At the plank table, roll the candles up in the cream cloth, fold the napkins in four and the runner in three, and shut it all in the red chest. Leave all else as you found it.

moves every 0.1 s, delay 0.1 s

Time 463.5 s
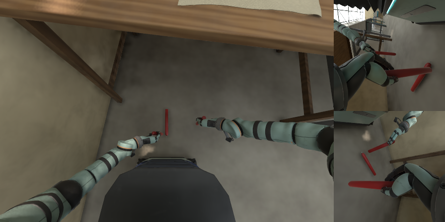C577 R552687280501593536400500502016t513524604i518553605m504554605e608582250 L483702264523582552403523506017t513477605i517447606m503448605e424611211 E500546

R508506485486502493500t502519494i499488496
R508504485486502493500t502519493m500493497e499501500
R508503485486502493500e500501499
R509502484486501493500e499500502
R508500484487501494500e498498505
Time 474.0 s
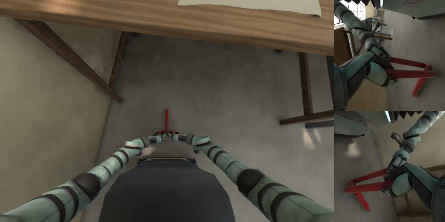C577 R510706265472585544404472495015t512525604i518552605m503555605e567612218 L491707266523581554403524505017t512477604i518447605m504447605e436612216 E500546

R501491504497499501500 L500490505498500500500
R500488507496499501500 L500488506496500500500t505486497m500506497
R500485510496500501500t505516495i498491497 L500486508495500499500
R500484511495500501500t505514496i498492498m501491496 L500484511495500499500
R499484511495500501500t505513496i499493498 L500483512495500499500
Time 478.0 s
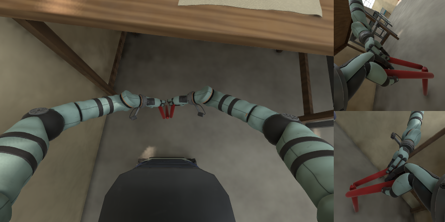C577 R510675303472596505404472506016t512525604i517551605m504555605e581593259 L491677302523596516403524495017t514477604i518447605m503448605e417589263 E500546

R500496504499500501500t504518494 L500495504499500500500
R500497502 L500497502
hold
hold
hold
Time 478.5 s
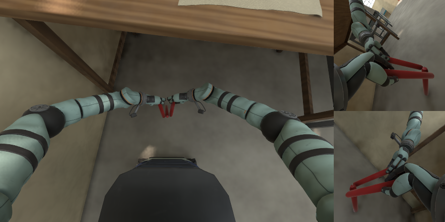C577 R510675304472596504404472507015t512525604i517551605m504555605e580593260 L491676304523596515403524495017t514477604i518447605m503448605e418589264 E500546

L500497499
R499497497 L500497498 B502500500
R499497495 L499497496 B504499500
R499498494500500500500t503511497i500495498m500491496 L499498494 B505499500
R499498493 L499498492 B506499500
R498498491 L499498491 B508498500
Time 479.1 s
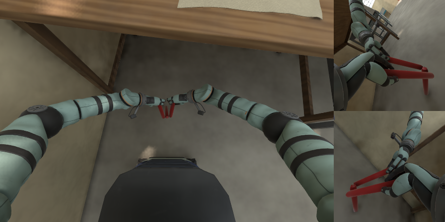C577 R510675302472596504404472507016t513525604i517551605m504555605e581593259 L490676301523596515403524495017t514477604i518447605m503448605e416588264 E500546

R498498489 L498498490t502486496 B510498500
R498498488 L498498488 B511498500
R497498487 L498498487 B512497500
R497497486 L498497486500500499500 B514497500
R497498485 L497498485 B515497500
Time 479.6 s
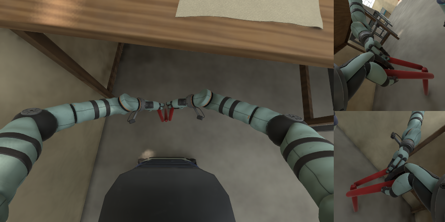C577 R508675296472596504404472507016t513525604i518552605m504555605e585593257 L489676295523596515403524495017t513477604i518447605m503448605e411588261 E500546

R496498484 L497499485 B515497500
R497498484 L497498485 B515497500
R497497484e503503493 L497497484 B515497500
R496497484e503503494 L497498484 B515497500
R497498485e503502495 L497498484 B515497500
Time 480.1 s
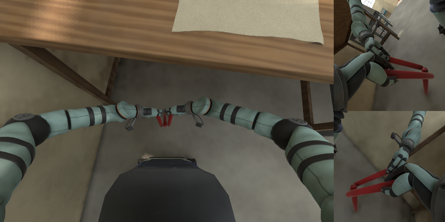C577 R506675287472596504404472507016t513525604i518552605m504555605e588594254 L487676287523596515403524495017t513477604i518447605m503448605e407589258 E500546

R497498485e502502496 L497498485 B515497500
R497498485e502502496 L498498485 B515497499
R497498486e502502497 L498498486 B514497499
R497498487e501501498 L497498488 B513497500
R497497488e500501498 L498497488 B512497500
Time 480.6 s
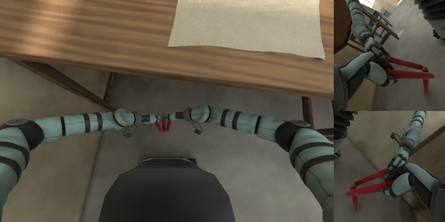C577 R505675279472596504404472507016t513525604i518552605m504555605e590593253 L485676279523596515403524495017t513477604i518447605m503448605e403589254 E500546

R497497489e500501497 L499497489 B510498500
R498497490e500502498 L499498491 B509498500
R498497492e500502498 L498498492 B507499500
R498498494e499502498 L499498494 B506499500
R499497495e499502498 L499498496 B504499500
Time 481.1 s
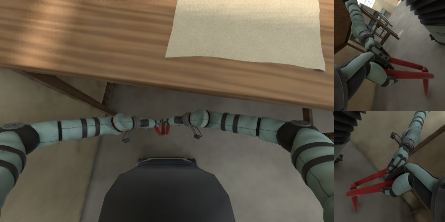C577 R504675275472596504404472507016t513525604i518552605m504555605e591593253 L484676274523596515403524495017t513477604i518447605m503448605e401589252 E500546

R500498497e499502498 L500498498 B502499500
Re499502498 Lt504486496
hold
hold
R500497501 L500498501
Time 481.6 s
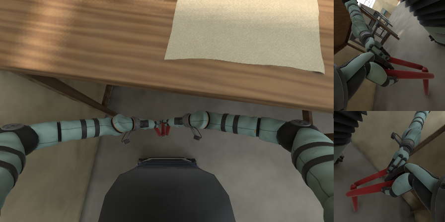C577 R504675274472596504404472507016t513525604i518552605m504555605e591593253 L484676274523596515403524495017t513477604i518447605m503448605e401589252 E500546

R500497504499500500500 L500497504499500500500
R499496507498500500500 L500496507498500499500
R499495509498500501500 L500495509497500499500
R499495511497500501500 L500495511497500500500
R499495513497500500500t502514496i499494498m500490495 L499495514497500500500
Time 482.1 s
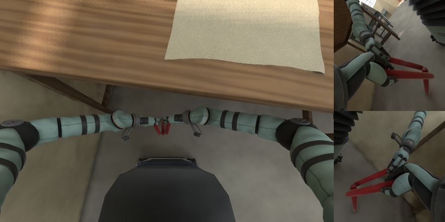C577 R504674278472596500404472507016t513525604i518552605m504555605e589592255 L484675278524597511403524494017t513477604i518447605m503448605e402587256 E500546

R498495515497500500500t502516495i499492497 L499495515497500499500
R498495514496501500500t502518494i499491497m500489495 L499496515496500499500
R499495515496501500500 L499496515496499500500
R500496515497500500500 L500496515497499500500
R499496514497500500500 L500496515497500499500
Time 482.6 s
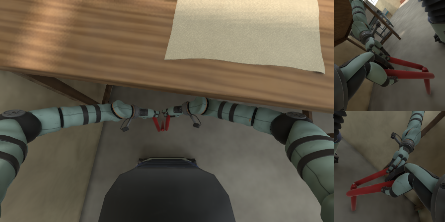C577 R503673287473596493404473510015t513525604i517551605m503555605e585591259 L483674287524597504403524492017t513477604i518447605m503448605e405585261 E500546

R498496515497500500500 L500497514496500499500
R499497515497500500500 L499497515496500500500
R499498515497500500500 L499498514497500500500
R499498513497501500500 L500498513498500499500
R499498510497501500500 L500498510498500499500
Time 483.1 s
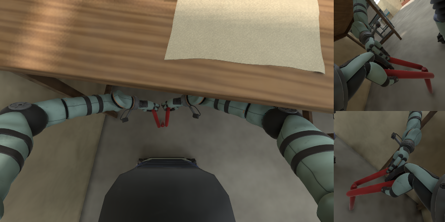C577 R503673295473595486404474511015t513525604i517551605m503555605e579591263 L483673295525597498403524491017t513477604i518447605m503448605e410584265 E500546

R500498508 L500497507498499500500
R500498504 L500498505
R500497501500500501500 L500498502499500500500
R500497500
Rt501515496i500493498
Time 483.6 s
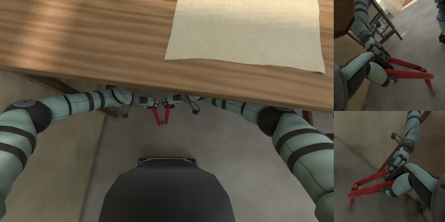C577 R503672297473595484404474512015t513525604i517551605m503555605e576590264 L483673297524597495403524490017t513477604i518447605m503448605e412583266 E500546

Rt501511497i500496499m501491496
L500498500
R500498501 L500498501
R500498502500500500500 L500498502
R499498504499500500500 L499498504
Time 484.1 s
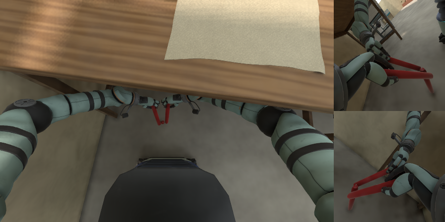C577 R503673298473595484404475512016t512525604i517552605m503555605e576590264 L483673298524597495403524490017t513477604i518447605m503448605e412584267 E500546

R499498506 L498498506
R499498507t501512497i500495498 L498499507499500499500
R500498507499501500500t502515495i500493497m501490495 L498499507
R500498507t502517495i500492497 L499498507499500500500
R499498507499500500500t502515495i499494498 L499498508
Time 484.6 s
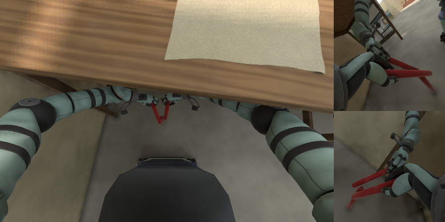C577 R502673302473595482404475513015t513524604i518550604m503554604e571590266 L482674302525597493404524490017t515477604i517447605m503449604e415584268 E500546

R500498507t500512496i499497499m501493497 L498499507499499500500t500485496m500503499
R500498506 L498498506
R500498505 L499498505
R499498504499500499500 L499498504
R500497503 L499498503499500500500
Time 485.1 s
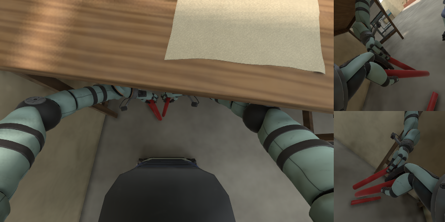C577 R502673306473595481404476513016t513524604i517551604m504554604e564590267 L481674305525597493404524489017t514477604i517447605m503449605e418584268 E500546

R500497501 L499498502
R500497500
hold
hold
hold
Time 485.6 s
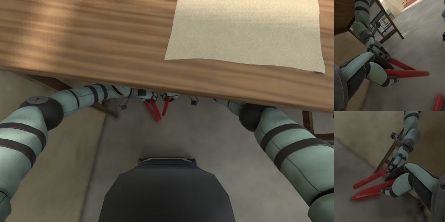C577 R502673307474595481404476513016t513524604i517551604m504554604e563589268 L481674306525596492404524489017t514477604i517447605m503449605e419585269 E500546

hold
R501497498
R502496497
hold
hold
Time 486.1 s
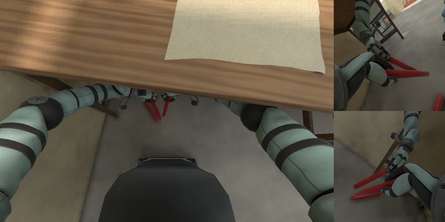C577 R502673307474595481404476513016t513524604i517551604m504554604e564589268 L481674306525596492404524489017t514477604i517447605m503449605e419585269 E500546

hold
R505499495 L497500498501497502500
R511500492 L494503497503494503500
R515501490 L491504495504492503500t500486496
R517502488 L489505494504490504500
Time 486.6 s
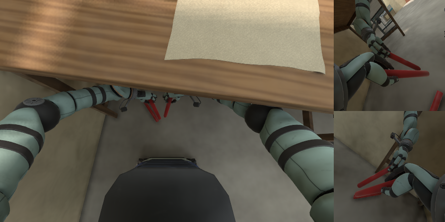C577 R506674304474595481404476513016t513524604i517551604m504554604e569590266 L478676305522597497404521482017t514477604i517447605m503449605e415585267 E500546

R518503488 L488506494504489504500
R519503488m500494498 L488506495504489504500
R518503488 L488506495504489504500
R518504487 L489506495504489505500
R517505486501500500500 L489507495504488505500
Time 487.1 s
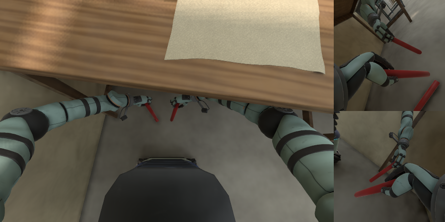C577 R516678298474595481404476513016t513524604i517551604m503554604e579591262 L471681304513599508408515463017t513477604i517447605m503448605e407586260 E500546

R515506485503500500500 L489507494504489504500
R515506485504501500500 L489507494504489504500
R515507485504501500500 L489507495505489504500
R513508485505501500500 L489506496505489504500
R513508484505502500500 L489506495504489505500
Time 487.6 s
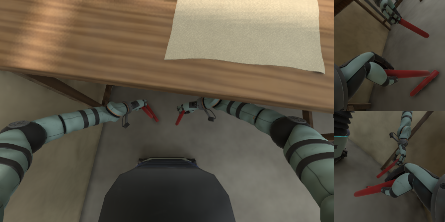C577 R524683290474596489404475513016t513524604i517551604m503554604e588594254 L464686301502598518418512445017t513477604i517447605m503448605e404591252 E500546

R513508483505501501500 L489507495504490505500
R513509484505501500500 L489507495504490504500
R513509484505502500500 L489507495504489504500
R513508484505502500500 L489507496505489505500
R513508484506501500500 L490507496505489505500e508512484
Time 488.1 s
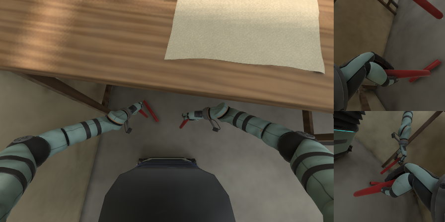C577 R532689282474596499404474513016t513524604i517551604m503554604e594597244 L458691299490597524430510430017t513477604i517447605m503448605e405597242 E500546

R513508484506501500500 L489507495505489505500e509511485
R513509485505501500500 L489507495504489505500
R513509485505501500500 L489507496504489504500
R512509484505502500500 L489507496505489504500
R512508484505502500500 L490507495505489505500
